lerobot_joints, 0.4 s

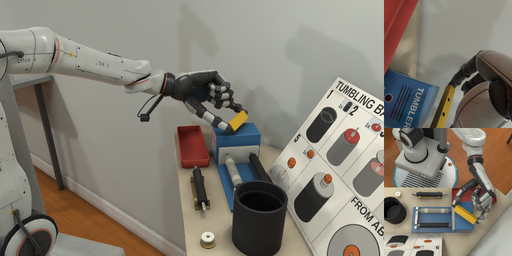R joints -76 -6 120 -101 54 17, 405 464 126, 89 -20 -41, 22 97 0, 63, tips 22 9 177, 21 123 178, 9 64 89, -14 61 79, -31 59 72. Torso joints 241. Camera 535 -345 487, -27 86 -43, 96 29 -1
{"j1.pos": -76.0, "j2.pos": -5.6, "j3.pos": 119.9, "j4.pos": -101.1, "j5.pos": 53.6, "j6.pos": 17.1, "grip.pos": 46, "thumb_x.pos": 22.1, "thumb_y.pos": 8.9, "thumb_z.pos": 176.8, "index_x.pos": 20.9, "index_y.pos": 123.2, "index_z.pos": 178.3, "middle_x.pos": 9.1, "middle_y.pos": 63.9, "middle_z.pos": 89.3, "ring_x.pos": -14.3, "ring_y.pos": 61.2, "ring_z.pos": 79.4, "little_x.pos": -31.1, "little_y.pos": 59.2, "little_z.pos": 72.2, "t1.pos": 240.8}

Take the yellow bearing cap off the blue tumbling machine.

{"j1.pos": -76.0, "j2.pos": -4.4, "j3.pos": 120.6, "j4.pos": -102.2, "j5.pos": 53.5, "j6.pos": 18.8, "grip.pos": 48, "thumb_x.pos": 22.1, "thumb_y.pos": 7.7, "thumb_z.pos": 176.8, "index_x.pos": 21.0, "index_y.pos": 124.3, "index_z.pos": 178.2, "middle_x.pos": 9.1, "middle_y.pos": 64.0, "middle_z.pos": 89.3, "ring_x.pos": -14.5, "ring_y.pos": 61.6, "ring_z.pos": 79.1, "little_x.pos": -30.3, "little_y.pos": 58.6, "little_z.pos": 73.1, "t1.pos": 240.8}
